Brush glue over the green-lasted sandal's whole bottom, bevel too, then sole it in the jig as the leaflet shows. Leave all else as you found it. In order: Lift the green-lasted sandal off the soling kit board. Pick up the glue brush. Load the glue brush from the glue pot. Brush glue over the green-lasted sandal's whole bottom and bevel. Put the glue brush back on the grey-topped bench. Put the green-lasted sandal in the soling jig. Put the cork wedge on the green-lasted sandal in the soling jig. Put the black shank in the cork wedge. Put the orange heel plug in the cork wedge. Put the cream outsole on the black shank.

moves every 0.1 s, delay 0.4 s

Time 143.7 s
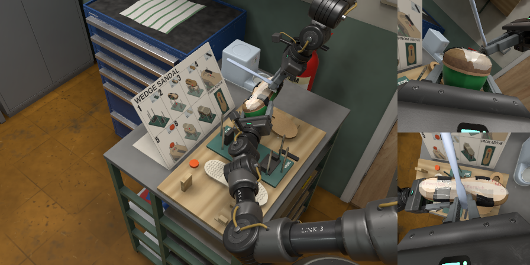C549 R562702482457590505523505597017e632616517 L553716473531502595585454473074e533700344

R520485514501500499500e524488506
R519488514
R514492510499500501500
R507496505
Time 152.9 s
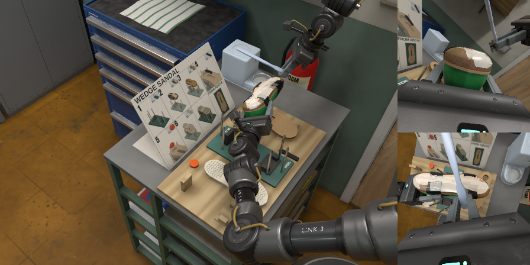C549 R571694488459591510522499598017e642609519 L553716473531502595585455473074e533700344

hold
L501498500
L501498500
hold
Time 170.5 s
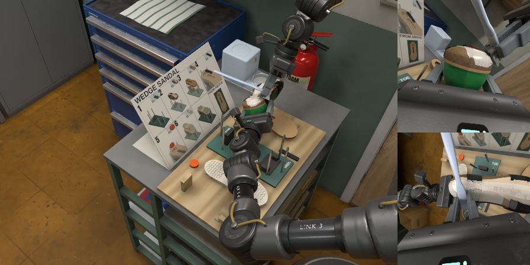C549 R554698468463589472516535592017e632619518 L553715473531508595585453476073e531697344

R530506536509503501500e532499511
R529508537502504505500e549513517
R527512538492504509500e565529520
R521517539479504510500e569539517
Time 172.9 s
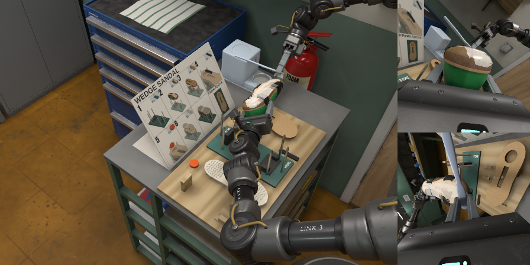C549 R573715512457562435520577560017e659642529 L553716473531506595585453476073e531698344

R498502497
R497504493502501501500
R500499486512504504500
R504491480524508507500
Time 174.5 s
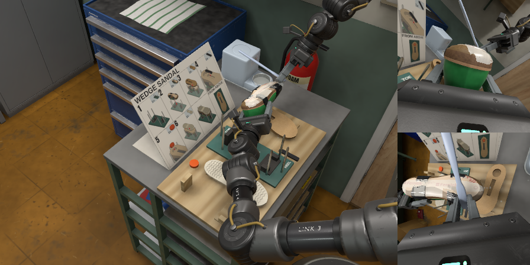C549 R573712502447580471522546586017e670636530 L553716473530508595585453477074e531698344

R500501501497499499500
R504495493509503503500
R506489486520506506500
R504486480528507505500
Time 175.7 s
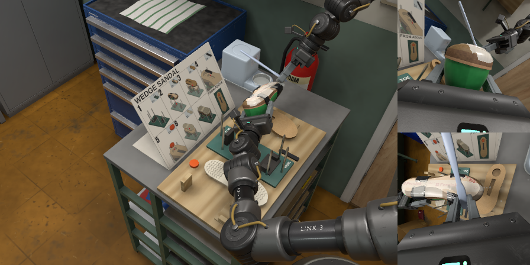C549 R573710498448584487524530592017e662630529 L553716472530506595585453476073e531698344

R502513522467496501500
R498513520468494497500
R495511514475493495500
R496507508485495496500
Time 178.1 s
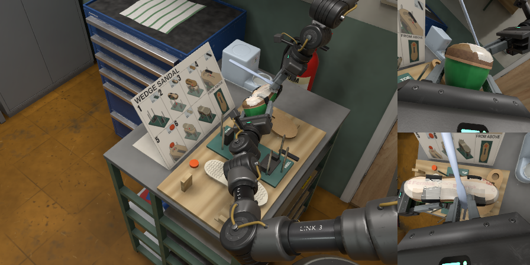C549 R567709490455589500526513596017e648624525 L553716473530507595585453477073e531698344

R481494476510499494500
R476493472509500494500
R479494476505500496500
R487496484501500499500
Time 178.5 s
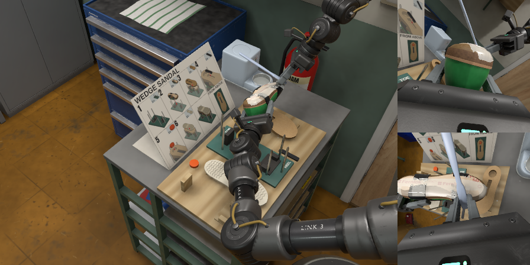C549 R572710496450587493526522594017e654627527 L553716473530507595585453477073e531698344

R499500498
R509503510
R518506519497501503500e534509514
R522507523493501505500
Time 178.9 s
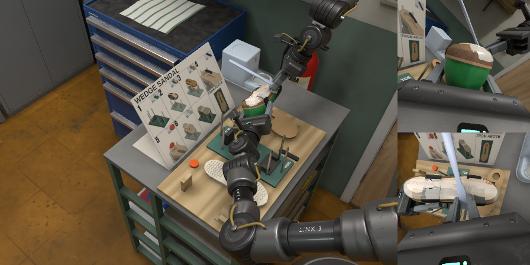C549 R563708485457590502526511596017e637621521 L552716472530507595585453477073e531698344

R521508523490501506500
R515506518490501506500
R504502505497500502500
R493497490506500497500
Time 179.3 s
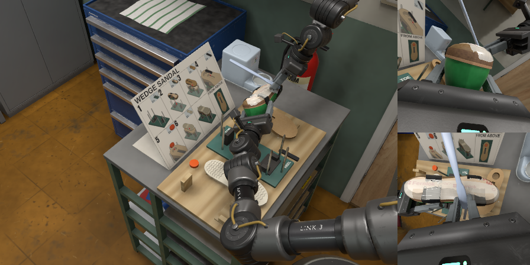C549 R567709490454589499527515595017e649625526 L553716473530508595585453477073e531698344

R482494478510499494500
R477492473509499494500
R479492474e454481482
R484491479e469486486
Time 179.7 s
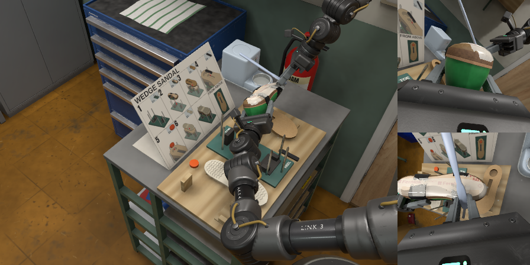C549 R572711496450586492526524593017e655628528 L553716473530507595585453477074e531698344

R493490488
R500489494499500501500
R502492498
hold
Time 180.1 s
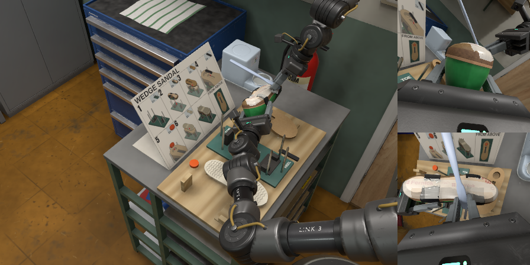C549 R563708485456590500527513595017e637621521 L552716472530506595585453476074e531698344

R500499499
hold
hold
hold
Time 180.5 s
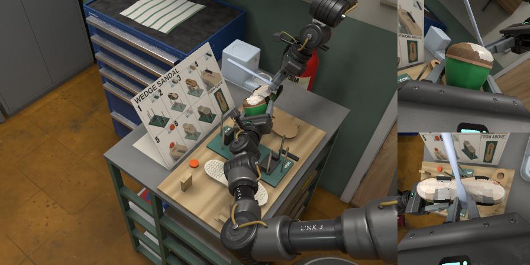C549 R563704483455589499527514595017e637619521 L553716473530506595585453476074e531698344

R502499500 L502498500
hold
hold
hold
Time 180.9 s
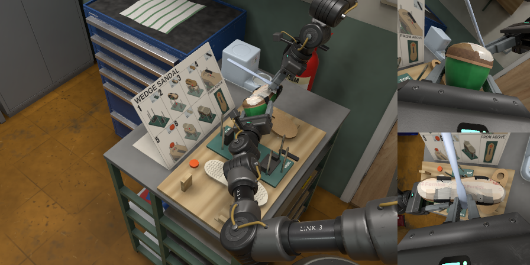C549 R563704483455589499527514595017e637619521 L553716473530506595585453476074e531698344

R510494506502500499500
R519488513
R524484515
R523484513499500501500
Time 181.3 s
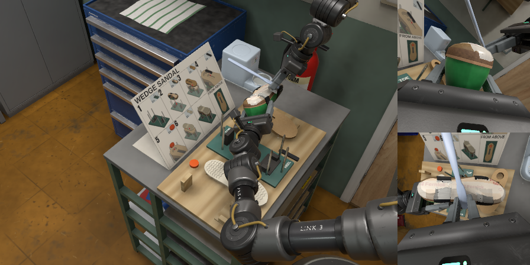C549 R563704483455589499527514595017e638619521 L553716473530506595585453476074e531698344

R514490508
R505497502
hold
hold
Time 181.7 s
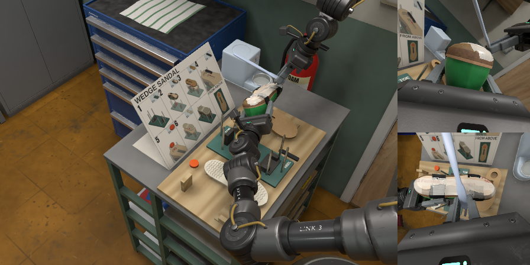C549 R569700487456590501527512595017e645617523 L553716473530506595585453476074e531698344

R500499499
hold
hold
hold
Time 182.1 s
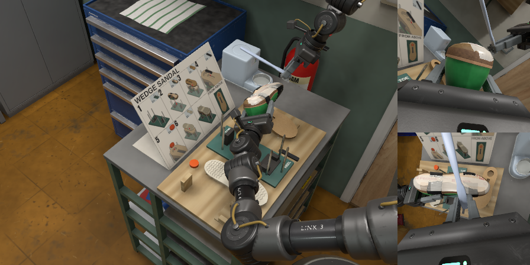C549 R573698490455589500527514595017e651617524 L553716473530506595585453476074e531698344

hold
hold
hold
R504506508496499500500
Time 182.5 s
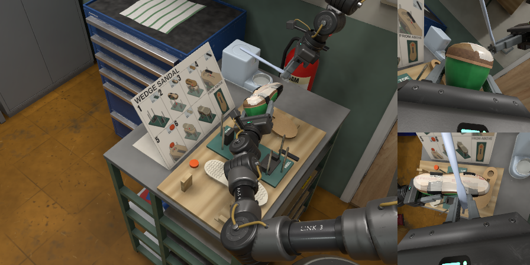C549 R573698490455589500527514595017e651617524 L553716473530506595585453476074e531698344

R507515517490498500500
R508525525482498501500
R507530530475497502500
R504531531470496501500e524533507
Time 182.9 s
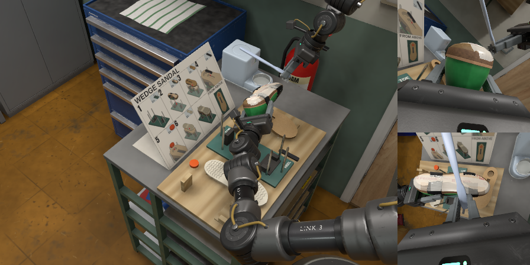C549 R573698489455589500527513595017e651617524 L553716473530506595585453476074e531698344

R501527526470495500500
R498520517477495499500
R497513508485496498500
R497507502492498498500
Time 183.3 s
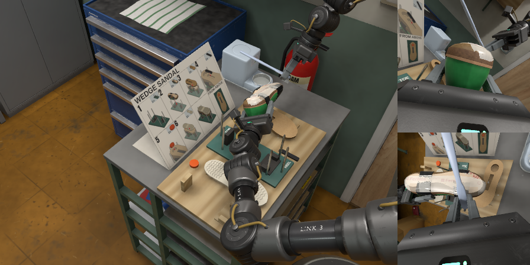C549 R575709501456585472523541588017e665632529 L553716473530506595585453476074e531698344

R499504497499500499500
R499501491507501500500
R499496486513502501500
R497492480519502500500
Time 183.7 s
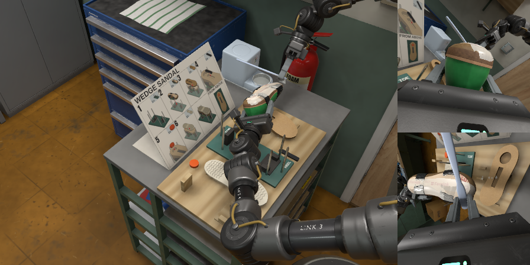C549 R574717507460573445519565573017e660639529 L553716473530506595585453476074e531698344

R495490478522501498500
R494490481518500498500
R495494486510499498500
R499501497501500500500
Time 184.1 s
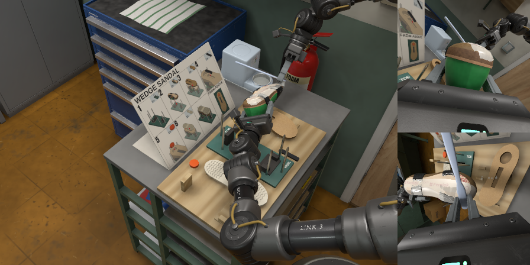C549 R574717504459579455521556580017e662636529 L553716473530508595585453477074e531698344

R503505507493500502500
R506511515484500502500
R507514519478500502500
R504513517479499501500
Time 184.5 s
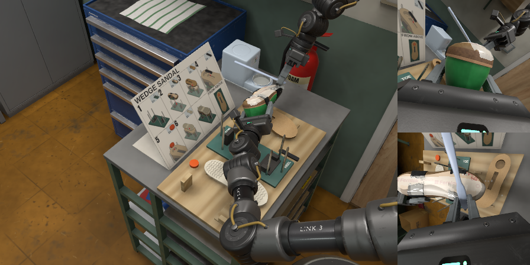C549 R572713497461588473522537590017e657631528 L553717472530508595585453477074e531697344

R501508512485499500500 L500498499
R500501501497500501500
R500495492509501501500
R498490483518502500500e500480499
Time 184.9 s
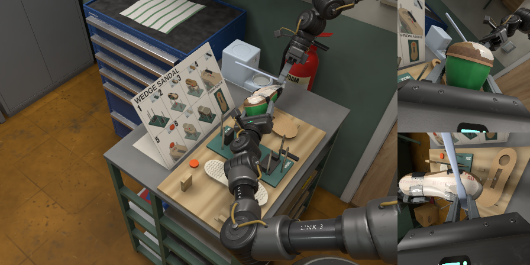C549 R574717504459578453521558579017e661639529 L553716473530508595585453477074e531698344

R497488479522501498500e491475498
R495489481519500497500
R494493487512500498500
R498499497502500500500
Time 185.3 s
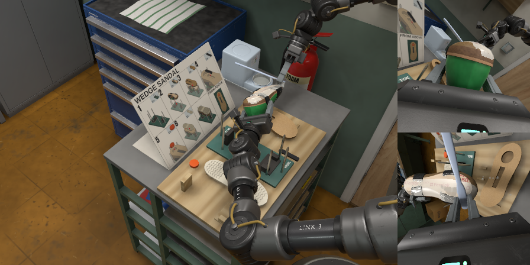C549 R574717504459578453520558579017e662636529 L553716473530507595585453476074e531698344

R503505507493500502500
R507510515484500502500
R507513519478500502500
R504512517479499502500
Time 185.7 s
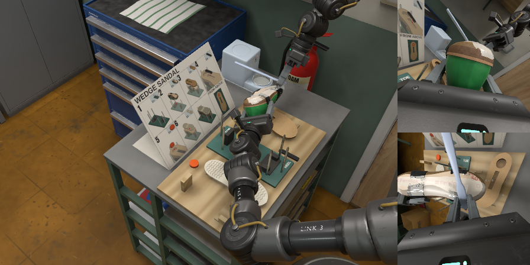C549 R572713498460588472522539589017e657631528 L553716472530507595585453476074e531698344

R501509511485499501500
R499501501499500500500
R499494491511502500500
R498488481520502499500
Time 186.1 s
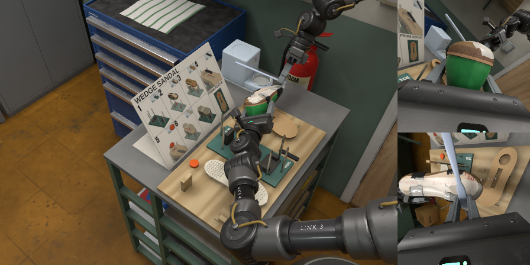C549 R574717504459577452521559578017e662639529 L554716473530507595585453476074e531698344

R496485475524500497500
R491486474522499495500
R486489475517498494500e461474490
R486493481510498495500
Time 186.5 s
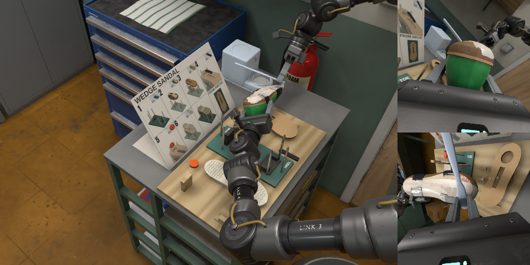C549 R574718503458579454522557579017e662637529 L553716473530507595585453476074e531698344

R489495487
R499499498500500501500
R509504509496501503500
R515508518491502504500
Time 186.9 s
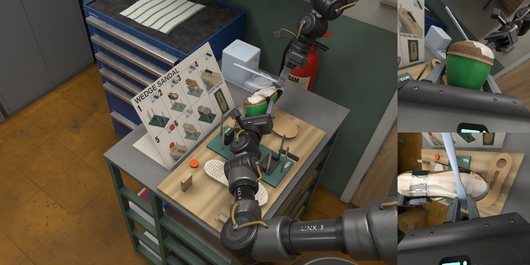C549 R570712493464591478522531592017e649627526 L553716473530507595585453476074e531698344

R515509522488502505500
R512503518490502505500
R507495509494501503500
R500489496502499499500
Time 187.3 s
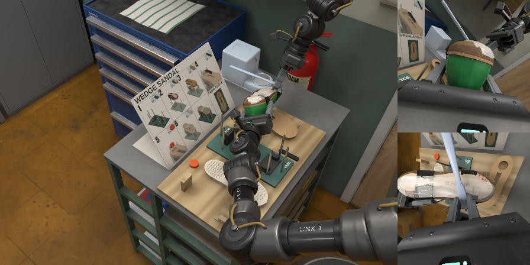C549 R570712494463590476523533592017e654630527 L553716473530507595585453476074e531698344

R493486484508498497500
R484483473509498496500
R477481467506497497500e462478490
R473482466500498500500e466485490
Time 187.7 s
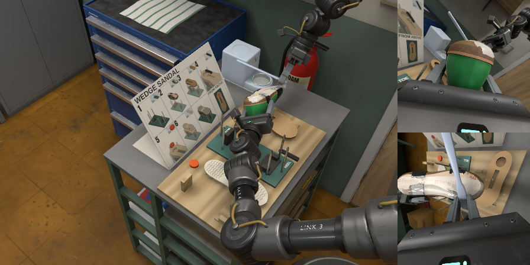C549 R574713500458584467523545586017e661632529 L553716473530506595585453476074e531698344

R474485466494499503500e478496494
R476485465491500506500
R479485466491500506500
R485489473493499504500
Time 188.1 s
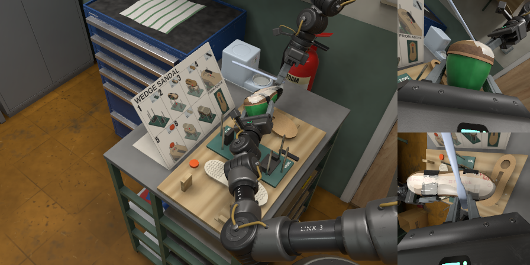C549 R567706489463589474521535591017e648625525 L553716473530506595585453476074e531698344

R490493481 L500498499500500500500
R494496490499500501500
hold
hold
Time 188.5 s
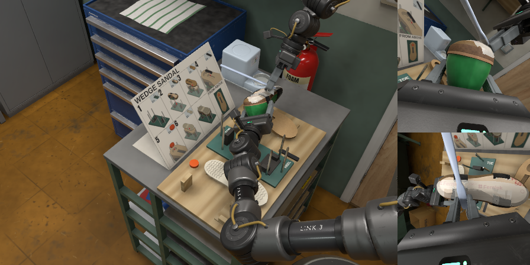C549 R557700475457583464518547586017e642626523 L553716473530506595585453476074e531698344

hold
hold
R499504498
R497506496 L500497499500500500500
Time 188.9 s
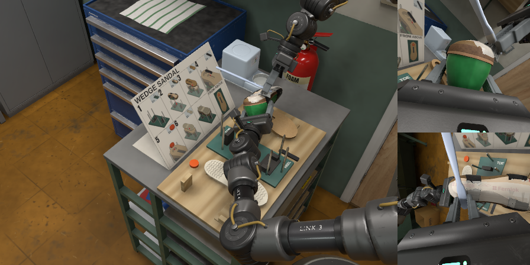C549 R555699471457582462517549586017e640626523 L553716473530507595585453476074e531698344

R494499491499499500500 L500495499496500502500
R491489486498497500500 L501491500492500505500
R490486483499496498500 L503489501492501506500
R492488485500496497500 L503491501493501506500
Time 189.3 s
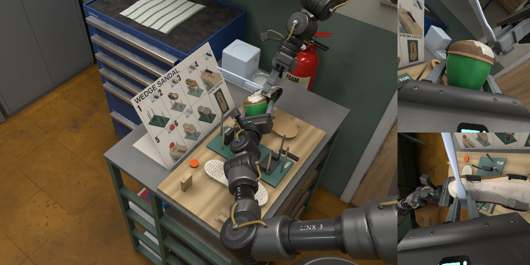C549 R555700471457582462517549586017e639627523 L553716473530507595585453477074e531698344

R495496491 L503494501498501503500
R501505500499501502500 L502497501503500499500
R505513508498503504500 L503500502507500496500
R509516513499504504500e517512509 L503499503510500495500
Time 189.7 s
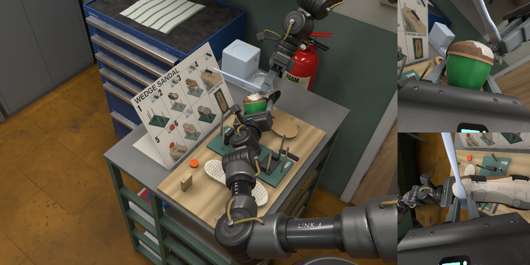C549 R552695467460583460515549586017e634623520 L553715472529520594588456482074e526691345

R509517512501503502500 L502498502511500495500
R506514508504501499500 L500495500509500496500
R501506500502500499500 L499493498504500499500
R497498493499500500500 L499492499498500502500
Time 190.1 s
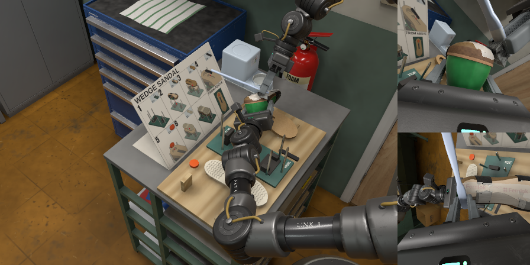C549 R552697467457581459515551585017e638627522 L553716472530517594587455480074e529695345

R495491489499498499500 L501492500494500504500
R493486486501496497500 L503491501491500505500
R493484488502495495500 L502494500492500505500
R495484491502495494500 L500494499495501504500
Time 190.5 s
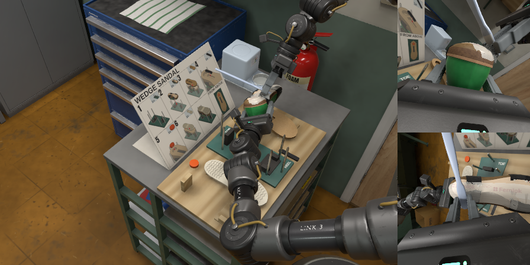C549 R554700470456581461516550585017e639627523 L553716472530509595586454477074e530696344

R497486496502497495500 L500498499496501502500
R500489499502498497500
R505497504501502503500 L501500500503500498500
R509504508500506508500 L502502500507500497500
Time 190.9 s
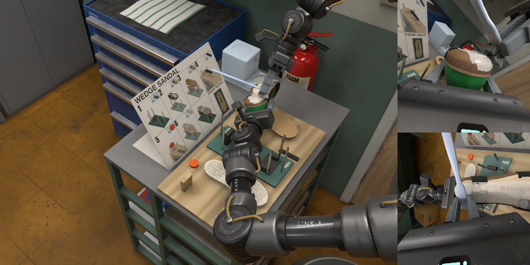C549 R551694466463584460514548587017e632621518 L553713472529522593589457483074e526690345

R513511513502508508500 L502505501510499494500
R516515518506507506500 L502505501512499493500
R519515526509506504500e523503509 L500504500510500495500
R523513534511505502500e527499509 L499501499506500497500
